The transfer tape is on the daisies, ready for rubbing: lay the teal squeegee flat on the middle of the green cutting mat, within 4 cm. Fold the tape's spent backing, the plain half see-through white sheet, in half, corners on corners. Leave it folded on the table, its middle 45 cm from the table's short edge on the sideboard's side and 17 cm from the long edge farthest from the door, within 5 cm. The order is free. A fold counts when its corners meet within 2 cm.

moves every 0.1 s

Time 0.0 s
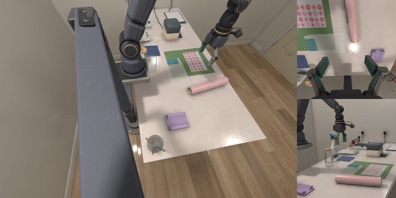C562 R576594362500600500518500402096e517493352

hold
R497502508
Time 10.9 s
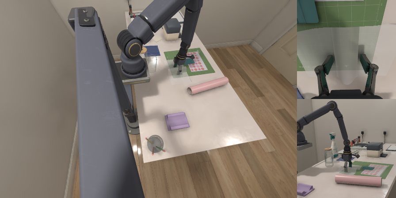C562 R558657401500600500519500402074e540529387

R499498499500500500490
R499498500500500500490
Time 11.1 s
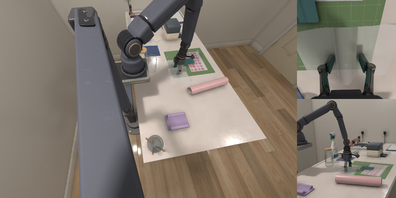C562 R558657401500600500519500402069e540529387

R499497500500500500490
R500498500500500500490
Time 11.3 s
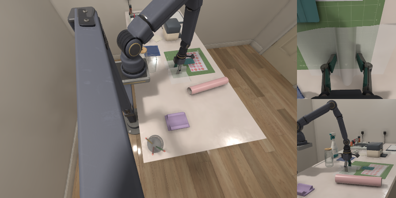C562 R558656401500600500519500402057e539528387

R500498500500500500490
R500498500500500500490
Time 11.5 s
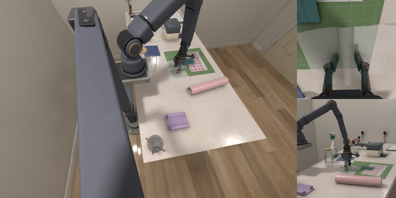C562 R558656401500600500519500402049e539528387

R500499500500500500490
R500500500500500500490
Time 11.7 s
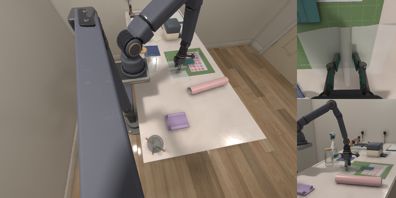C562 R558655401500600500519500402037e539528387

R500500500500500500490
hold
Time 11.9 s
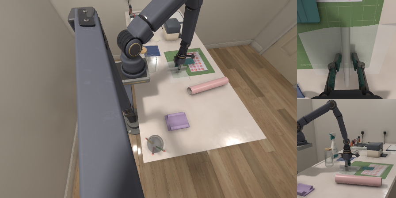C562 R558655401500600500519500402033e539528387

hold
hold
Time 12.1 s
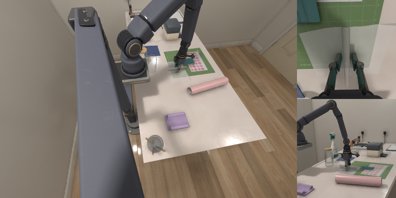C562 R558655401500600500519500402029e539527387

R500499500500500500490
R500497500500500500490
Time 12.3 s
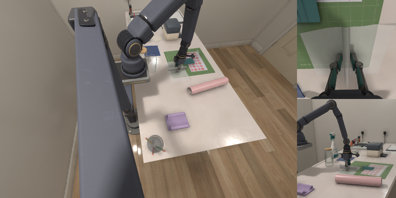C562 R558655401500600500519500402023e539527387

R500495500500500500490
R500494500500500500490
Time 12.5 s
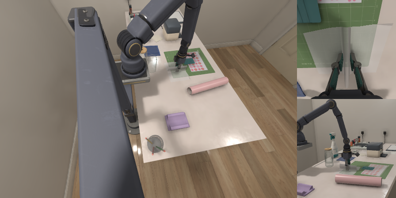C562 R558654401500600500519500402019e539526387

R500495500500500500490
R500497500500500501490
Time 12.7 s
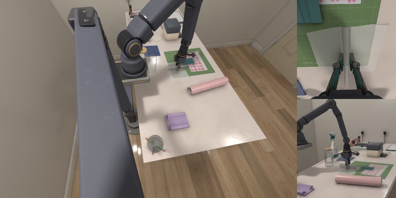C562 R558653401500600500519500402011e538525386

R500498500500500501493
R500499500500500500500
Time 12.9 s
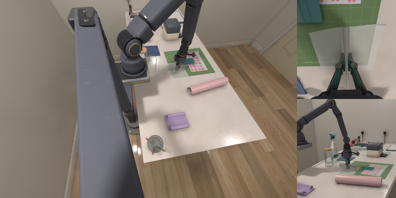C562 R558652401500600500519500402005e538525386

R500499500500500500495
hold
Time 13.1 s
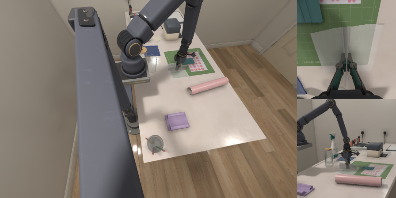C562 R558652401500600500519500402002e538525386

hold
hold
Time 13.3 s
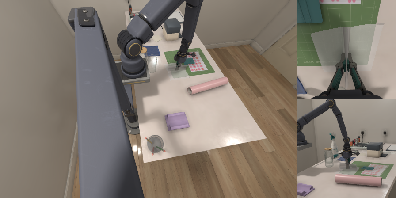C562 R558652401500600500519500402002e538525386

R500489499504500500500
R500476498508500501500
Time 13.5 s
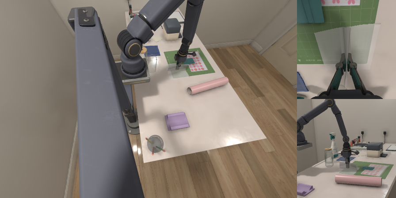C562 R558649401500600504519504402001e539523383

R499465497514500503500
R497459494519500504500
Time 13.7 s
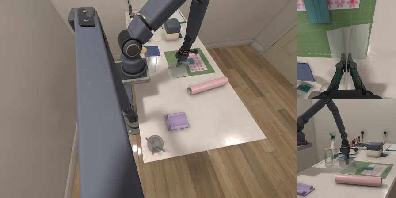C562 R558640400497599516519516403001e540517372

R495460491523500505500
R494465489524500505500e504495408
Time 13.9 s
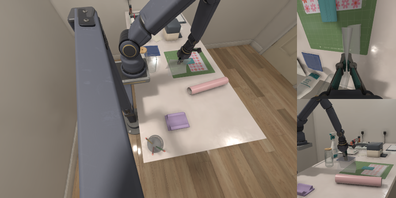C562 R557634398495596528518529406001e541513353

R493472486526500505500e501510406
R490480483528499506500e498528401
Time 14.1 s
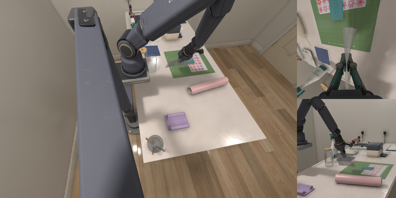C562 R554626394490586550516551415001e541514334

R487487481530499506500e492546399
R486492480530500506500e482558405
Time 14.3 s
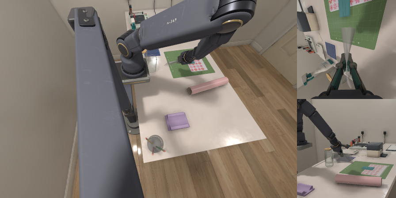C562 R551624389486572568514569429001e540523312

R485496479528501505500e474562420
R483500479526500505500e474552444
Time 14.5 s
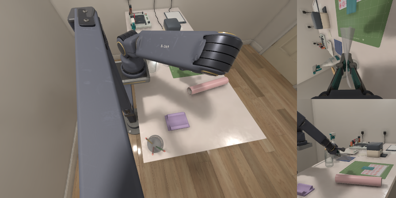C562 R548623385484556581510583445001e535536294

R479505478526499505500e484535471
R476510475527500505500e495527487
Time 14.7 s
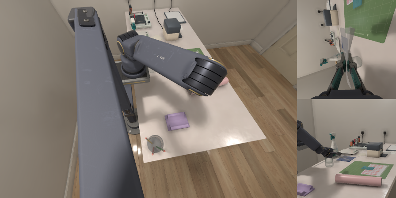C562 R544624381482543589508590458001e530545286

R475514472525501504500e500529492
R472518469521500504500e501530494
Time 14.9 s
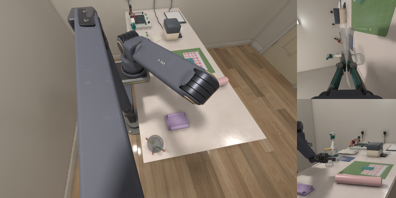C562 R537628373483520597504598481001e530551284

R470522468514499503500e503526498
R469525469e507516503
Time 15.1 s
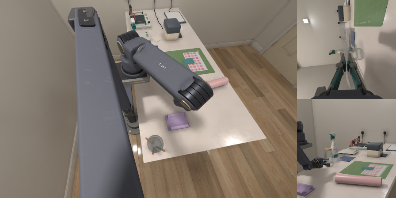C562 R531633366483510598502599490001e530557283

R470528469498498500500e511506508
R472529468491498498500e513498511
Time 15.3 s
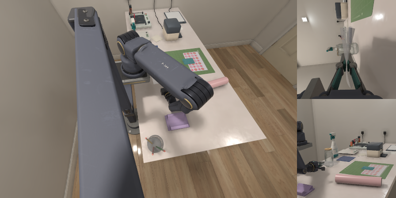C562 R525639359482513598502599487001e532559284

R476529468484499497500e516488515
R483526471477499496500e519477521
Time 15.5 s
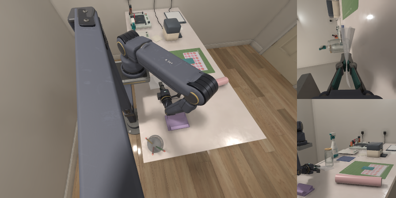C562 R520645352483526595505596474001e534558287

R490522475473498495500e517469523
R495517481471498495500e509466518
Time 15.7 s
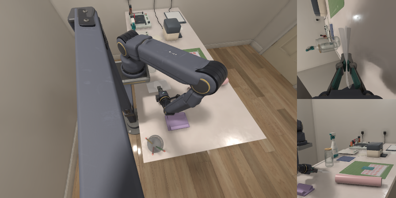C562 R518649348484541590508591460001e538551291

R499513487473499496500
R500509490476499496500
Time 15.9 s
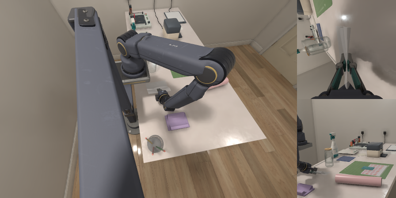C562 R518652345485563576512578438001e538544294

R500507493480500496500
R500505495483500497500
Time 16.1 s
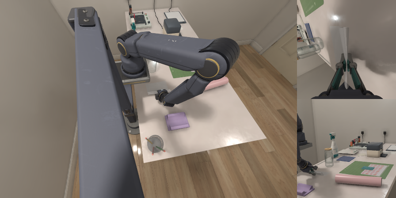C562 R518653344487571569514570430001e537539294

R500503497488500498500
hold
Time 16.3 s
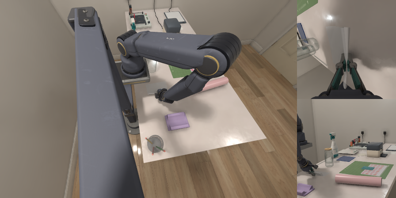C562 R518654343488578561515562423001e535537294

R500500499499500500500
hold
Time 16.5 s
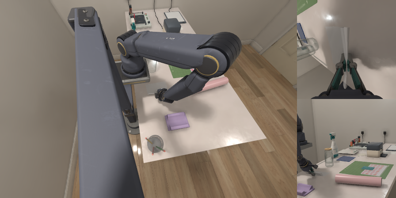C562 R518654343488579561515562423001e535537294

R501500500
R501500501500500500532
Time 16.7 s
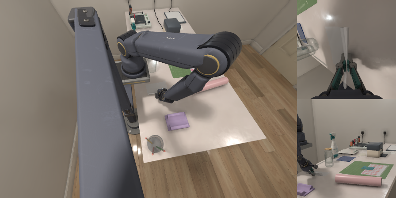C562 R518654343488579561515562423001e535536294

R500498500
R500496500
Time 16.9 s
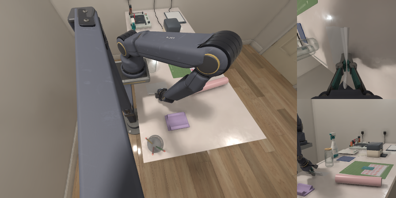C562 R518654343488579560515562423001e535536294

R500495500
R500495500
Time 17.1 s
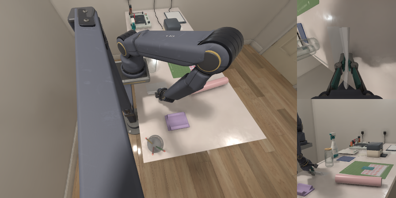C562 R518652343488579560515562423011e535535295

R500492497
R501488493499500500500
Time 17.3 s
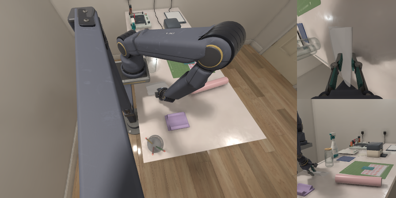C562 R518650342488579560515561422027e535533296

R502483490498500500500
R503477487496500499500
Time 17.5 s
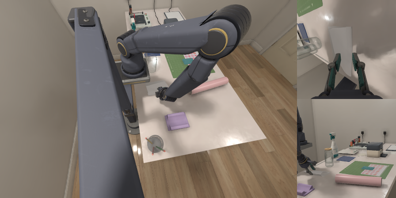C562 R519646339489580558515560421034e534528298

R503469484493500498500
R503464484490500498500
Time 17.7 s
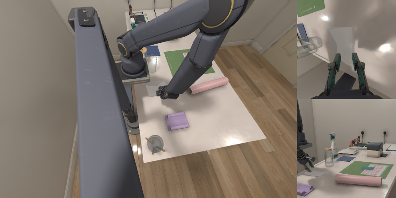C562 R520638335490584553516554417034e531519303

R503464486489500498500
R502467488489500499500
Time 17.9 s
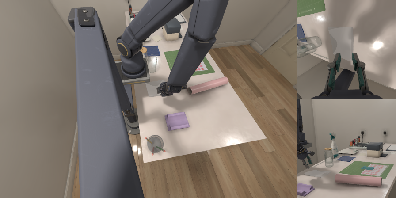C562 R520632333492588547517548414034e526508312

R501474491490500499500
R501481493492499499500
